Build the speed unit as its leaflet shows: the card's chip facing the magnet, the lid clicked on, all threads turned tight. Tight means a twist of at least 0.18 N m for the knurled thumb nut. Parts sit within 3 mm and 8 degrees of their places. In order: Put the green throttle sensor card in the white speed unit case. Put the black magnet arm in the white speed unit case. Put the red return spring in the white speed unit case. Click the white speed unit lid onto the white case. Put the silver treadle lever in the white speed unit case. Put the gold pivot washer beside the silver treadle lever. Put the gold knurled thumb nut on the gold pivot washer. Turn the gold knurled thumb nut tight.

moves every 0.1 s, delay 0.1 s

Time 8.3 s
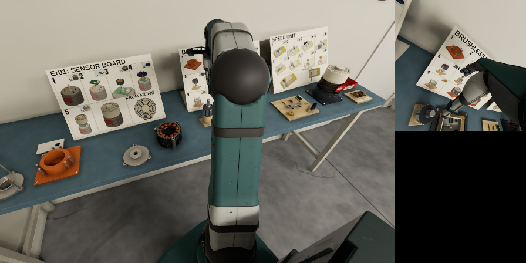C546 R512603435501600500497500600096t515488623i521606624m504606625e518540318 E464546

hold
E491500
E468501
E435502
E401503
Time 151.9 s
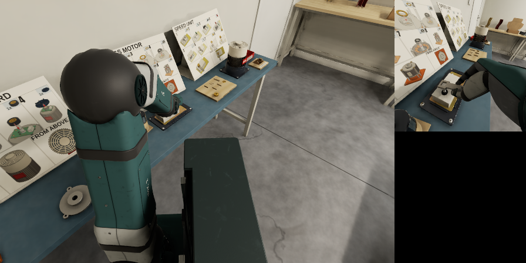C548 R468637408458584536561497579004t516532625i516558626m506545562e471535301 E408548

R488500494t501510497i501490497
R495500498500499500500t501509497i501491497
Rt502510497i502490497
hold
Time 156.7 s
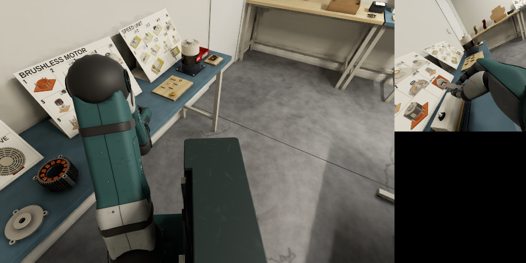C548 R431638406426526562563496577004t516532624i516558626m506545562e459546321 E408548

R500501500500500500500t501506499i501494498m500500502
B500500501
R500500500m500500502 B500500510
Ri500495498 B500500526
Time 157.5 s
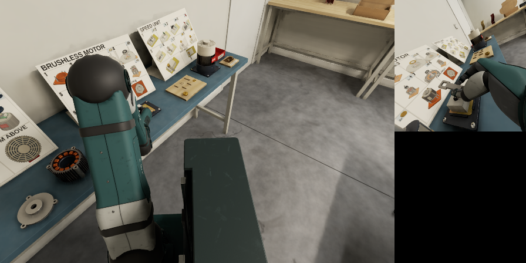C548 R431638406426526562563496578004t516532624i516559625m506544566e460546322 E408548

R501499501t502516495i503484494 B485500509
Rt502517494i503483493m500501498 B477500514
Rt502519494i503482493 B479500515
Rt502520493i503481492m500500498 B489500508
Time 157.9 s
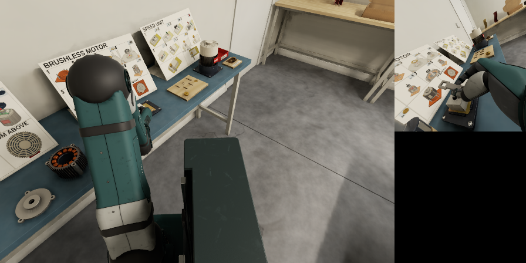C548 R431638407426526562563496577004t516532624i516558625m507545564e458546321 E408548

Rm500500499
hold
Rt502519494
Ri503482493
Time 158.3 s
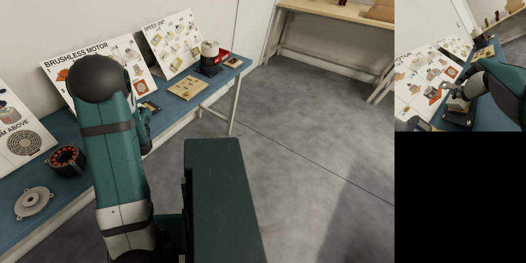C548 R431638407426526562563496577003t516533624i516558625m507545563e459546321 E408548

hold
Rt502518494i503483493
Rt502516495i503483494
Rt502515495i503485494
Rt502514496i503485495
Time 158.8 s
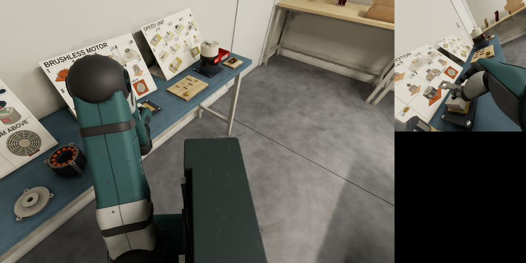C548 R431638407426526562563496577003t516533624i516558625m507545563e459546321 E408548

R501500500t502513496i502486495
R504499500498501498500t502512496i502487495
R509499500496501494500i501488496
R517498501494502490500t501511497
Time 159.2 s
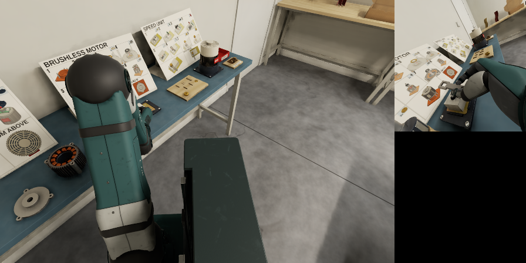C548 R432638406427529562563496577004t516532624i516558625m507545563e460546320 E408548

R523497502491502488500t501512497
R525496502489502487500t501513496i502487495
R527496502489501486500
R527497502488501486500t502512497i502488496
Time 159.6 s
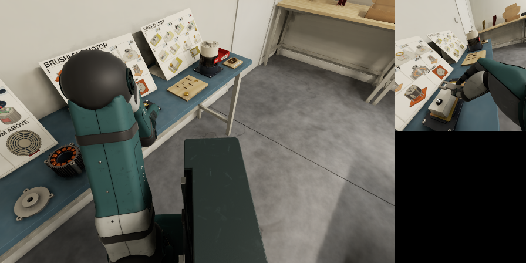C548 R442638407435549558565495576004t516532624i516558625m507545563e464540313 E408548

R527497502488500487500t502511497i502489496
R525497502489500489500t502512497i502488496
R521497502490500491500
R514498502494500494500t501512497i502489496
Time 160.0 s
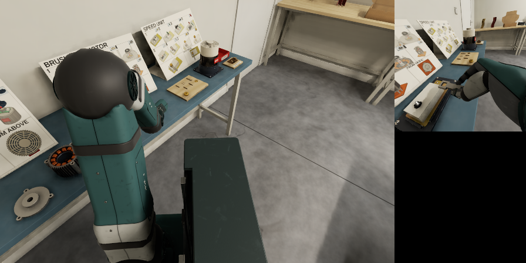C548 R453638408446569548564496577004t517532625i516558625m507545563e468536305 E408548

R508499501497500497500
Rt501510497i502490496
Ri501490497
Ri501491497
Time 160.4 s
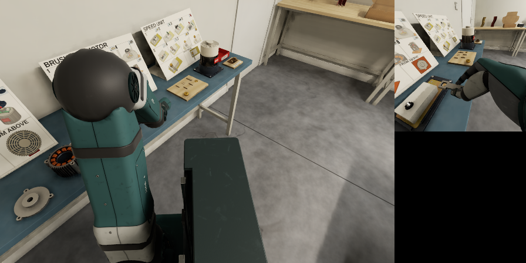C548 R456638408448573545563497577004t517532625i516558625m507545563e469536303 E408548

Rt501512496i502489496
Ri502488496 B502500500
Rt501511497 B511500500
Rt501513496i502487495 B526500500
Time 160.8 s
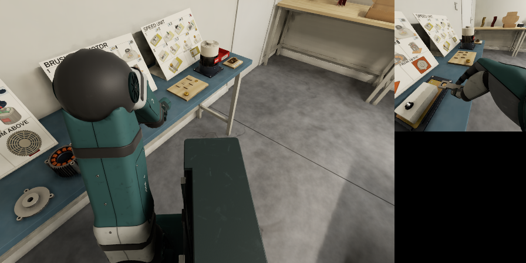C548 R455638408448573545563497577004t517532624i516558625m507545563e469536303 E408548

Rt501514496i502486495 B540500499
B548500499
Ri502486495 B547500499
B538500499
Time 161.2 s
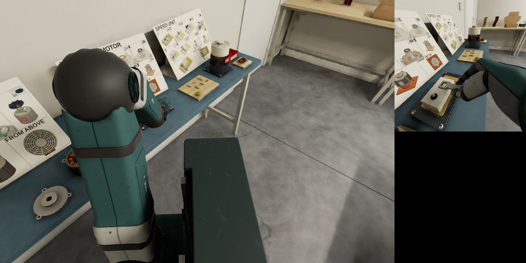C548 R456638408448573545563497577004t516532624i516558625m507545563e472536303 E408548

B523500500
hold
hold
Rt500513496i502487495
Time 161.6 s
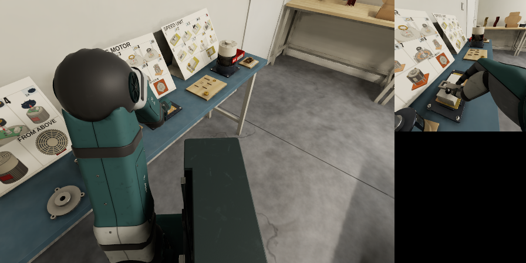C548 R456638408448573545563497577004t516532624i516558625m507545563e469536303 E408548

hold
hold
hold
R502506501
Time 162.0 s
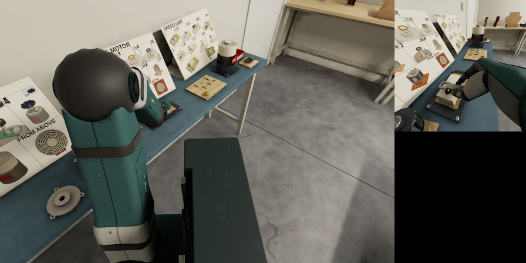C548 R456638408448573545563497577004t516532624i516558625m507545563e469536303 E408548

R504513501499501500500t502514496i503486495
R504514501
R502511500
R500506500
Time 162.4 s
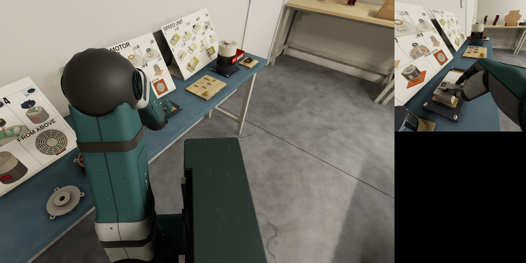C548 R457642408449573545564498577004t516532624i517558625m507545563e469537306 E408548

R500503500
R500502500
R500502500
R501501500
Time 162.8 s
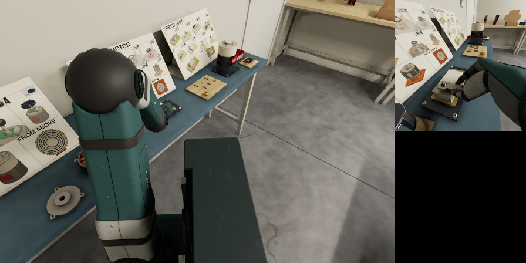C548 R457644408449573545564498577004t516533624i517558625m507545563e469538308 E408548

R501501500
R500501499
hold
R500500499t503513496i501487495
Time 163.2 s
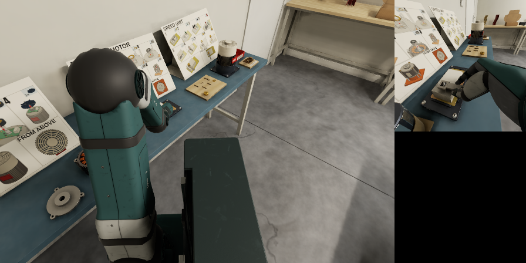C548 R457645408449573545564498577004t516533624i517558625m507545563e469538309 E408548

R501500499
hold
R501501500
hold
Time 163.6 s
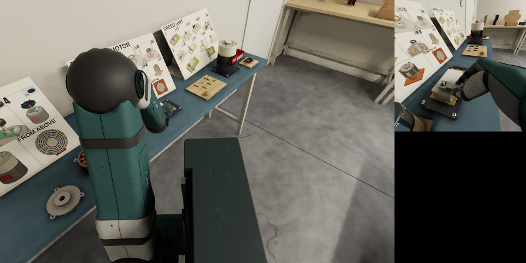C548 R457645408449573545564498577004t517532624i517558625m507545563e469538309 E408548

R500501500
Rt502514496i502486495
R500501500
hold
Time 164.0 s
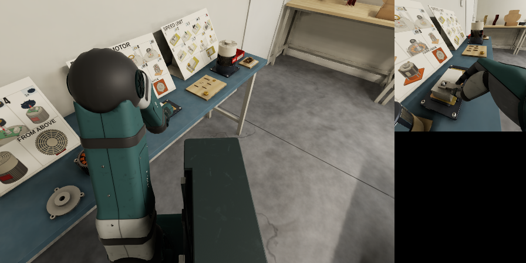C548 R457645408449573545564498577004t517532624i517558625m507545563e469538309 E408548

R500500500
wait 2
R500500500
R500501500
R500502499t501513496i501487495
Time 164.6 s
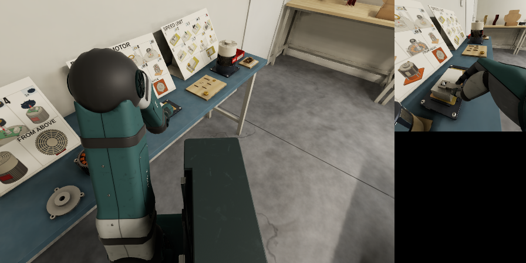C548 R457645408449573545564498577004t517532624i517558625m507545563e469538309 E408548

R501502499500500500500
hold
Rt501510497i502490497
Rt500503499i500497499
